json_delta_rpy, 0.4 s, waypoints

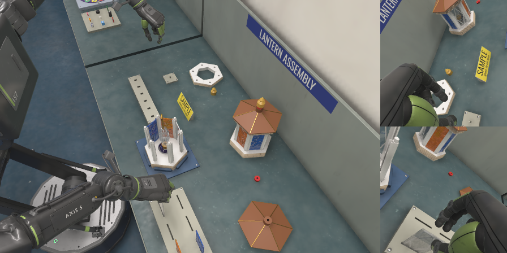R 486 -287 904, 6 2 -100, 95 31 6, 18, tips 15 30 124, 23 63 125, 7 64 125, -10 40 66, -22 39 59. L 500 339 1012, 0 0 -100, -87 50 0, 12, tips 15 -27 125, 15 -66 125, 6 -43 74, -10 -40 66, -22 -39 59. Base. Camera 547 -664 1731, 6 60 -80, 100 -10 0

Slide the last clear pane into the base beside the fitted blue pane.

{"right": {"position": {"x": 2.6, "y": 0.4, "z": -25.2}, "thumb": {"thumb_x": 0.0, "thumb_y": 0.1, "thumb_z": 0.0}, "index": {"index_x": 0.0, "index_y": 0.9, "index_z": 0.1}, "middle": {"middle_x": 0.0, "middle_y": 0.8, "middle_z": 0.1}, "ring": {"ring_x": 0.0, "ring_y": -0.1, "ring_z": 0.0}, "little": {"little_x": 0.3, "little_y": 0.1, "little_z": -0.1}}, "left": {"position": {"x": -0.1, "y": 0.0, "z": 0.0}, "thumb": {"thumb_x": 0.5, "thumb_y": -0.5, "thumb_z": -0.1}, "index": {"index_x": 0.0, "index_y": -0.1, "index_z": 0.2}, "middle": {"middle_x": -0.1, "middle_y": -0.2, "middle_z": 0.3}, "ring": {"ring_x": 0.0, "ring_y": 0.0, "ring_z": 0.1}, "little": {"little_x": 0.2, "little_y": 0.0, "little_z": 0.0}}, "base": {"forward": -0.1, "left": 0.1, "turn_left": 0.0}}
